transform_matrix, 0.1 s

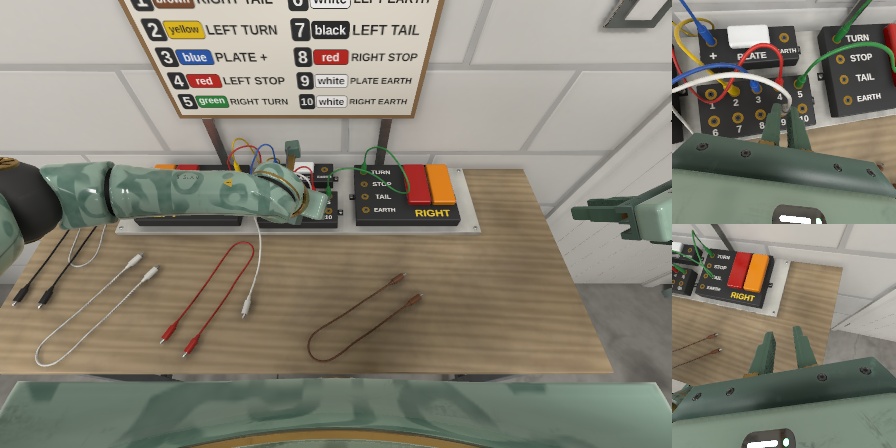R 388 -404 211, 56 25 -79, 42 -91 1, 26. L 496 55 82, 53 -18 -83, -33 -94 -1, 11. Base. Head 0 57. Camera 107 0 604, 54 0 -84, 0 -100 0
right matrix: 0.720 0.416 0.555 0.388 0.335 -0.909 0.246 -0.404 0.608 0.009 -0.794 0.211; gripper: 0.026
left matrix: 0.778 -0.334 0.533 0.496 -0.281 -0.943 -0.182 0.055 0.563 -0.008 -0.827 0.082; gripper: 0.011
base: 0.000 0.000 0.000
head: 0.002 1.000

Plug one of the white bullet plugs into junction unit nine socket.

right matrix: 0.720 0.416 0.555 0.388 0.335 -0.909 0.246 -0.404 0.607 0.009 -0.794 0.211
left matrix: 0.778 -0.334 0.533 0.496 -0.281 -0.942 -0.182 0.055 0.563 -0.008 -0.827 0.080; gripper: 0.000
